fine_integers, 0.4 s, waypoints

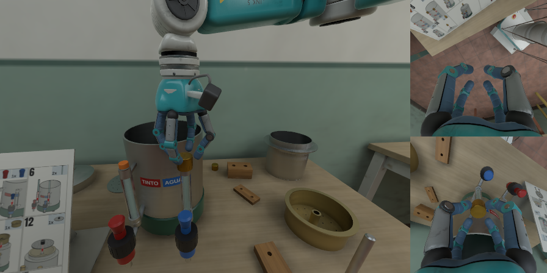R 397 -144 270, 0 1 -100, 70 71 0, 38, tips 0 -25 123, 25 0 123, 0 26 123, -26 0 123. L 354 352 332, 0 -1 -100, -10 -100 1, 30, tips 0 22 123, 22 0 123, 0 -22 123, -22 0 123. Base. Camera 156 -47 397, 80 -48 -35, -51 -86 0
39682,-14417,26998,-11950,-29025,-75,3776,0,-2538,12326,2502,0,12312,0,2578,12306,-2557,0,12303,35374,35243,33173,31312,-1544,-67,3004,0,2175,12320,2161,0,12315,0,-2169,12269,-2178,0,12272,0,0,0

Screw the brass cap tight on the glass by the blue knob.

39631,-14462,26057,-7328,-30482,-88,3796,0,-2558,12324,2437,0,12312,0,2653,12313,-2521,0,12316,35382,35239,33176,31313,-1546,-73,3039,0,2222,12273,2169,0,12311,0,-2174,12264,-2170,0,12276,0,0,2
